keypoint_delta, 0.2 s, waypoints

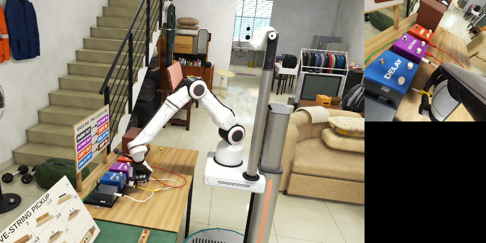R -217 874 1364, -18 96 -22, 25 26 93, 1, tips 23 50 154, 26 79 157, 9 64 89, -14 61 79, -31 60 72. Base. Camera 910, 2 33 95, 100 -6 0

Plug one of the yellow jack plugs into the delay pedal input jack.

R496500500501501507499499498t502510496i502491495m500500500r500500499l501500500 B500500500
